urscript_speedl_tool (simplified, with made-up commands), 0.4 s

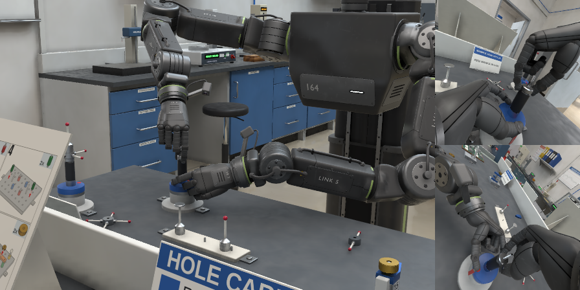R -76 305 1137, 0 100 0, 11 0 -99, 5, tips 7 26 105, 17 50 105, 6 38 60, -8 34 54, -18 34 48. L -67 361 1135, -64 41 65, 71 2 70, 23, tips 18 -16 105, 17 -64 105, 5 -38 53, -8 -36 48, -18 -35 43. Base. Camera 416, 0 24 97, 100 -1 0

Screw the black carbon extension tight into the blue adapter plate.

right: speedl(in_tool([0.000, 0.000, 0.000, 0.00, 0.00, 0.00]), a=5)
right: rq_move(226)
right: set_thumb([-0.006, -0.040, 0.009])
right: set_index([-0.009, 0.041, 0.011])
right: set_middle([0.000, 0.000, 0.000])
right: set_ring([0.000, 0.000, 0.000])
right: set_little([0.000, 0.000, 0.000])
left: speedl(in_tool([0.000, 0.000, 0.000, 0.00, 0.00, 0.00]), a=5)
left: rq_move(232)
left: set_thumb([0.000, 0.000, 0.000])
left: set_index([0.000, 0.000, 0.000])
left: set_middle([0.000, 0.000, 0.000])
left: set_ring([0.000, 0.000, 0.000])
left: set_little([0.000, 0.000, 0.000])
set_base([0.000, 0.000, 0.000])
